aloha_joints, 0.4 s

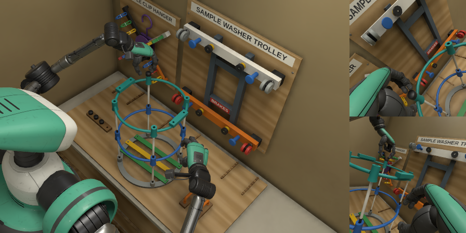R joints 3 47 9 123 89 -54 -10, 447 -185 1137, 23 58 -78, 73 43 53, 36, tips 15 22 124, 24 72 125, 7 72 125, -10 40 66, -21 39 59. L joints 76 34 -43 94 58 -91 23, 565 130 1242, 6 -3 -100, -94 34 -6, 30, tips 15 -24 124, 24 -69 125, 7 -69 126, -10 -40 65, -21 -40 59. Torso joints 359. Base. Camera -187 -659 2204, 51 43 -75, 69 -73 6
[1.324, 0.591, -0.751, 1.636, 1.007, -1.588, 0.410, 0.32, 0.015, -0.024, 0.124, 0.024, -0.069, 0.125, 0.007, -0.069, 0.126, -0.010, -0.040, 0.065, -0.021, -0.040, 0.059, 0.048, 0.815, 0.149, 2.155, 1.546, -0.942, -0.183, 0.37, 0.015, 0.022, 0.124, 0.024, 0.072, 0.125, 0.007, 0.072, 0.125, -0.010, 0.040, 0.066, -0.021, 0.039, 0.059, 0.359, 0.000, 0.000, 0.000]

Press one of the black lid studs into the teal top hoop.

[1.270, 0.629, -0.744, 1.697, 1.005, -1.572, 0.426, 0.32, 0.015, -0.024, 0.124, 0.023, -0.068, 0.125, 0.006, -0.069, 0.125, -0.010, -0.040, 0.065, -0.021, -0.039, 0.060, 0.053, 0.815, 0.144, 2.152, 1.544, -0.942, -0.181, 0.37, 0.015, 0.022, 0.124, 0.024, 0.072, 0.125, 0.007, 0.072, 0.125, -0.010, 0.040, 0.066, -0.021, 0.039, 0.058, 0.359, 0.000, 0.000, 0.000]
